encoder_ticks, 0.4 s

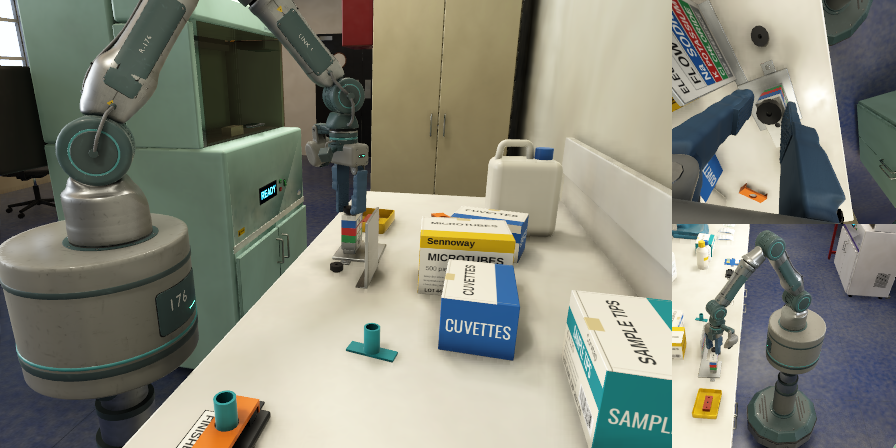R joints -30 26 113 0 40 -20, 459 247 119, 1 0 -100, -76 64 0, 38. Torso joints 254. Camera 626 -776 399, -17 94 -30, 98 18 -1
1707,2347,3333,2049,2505,1821,38,254

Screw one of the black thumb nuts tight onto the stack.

1723,2336,3353,2046,2500,1161,38,254
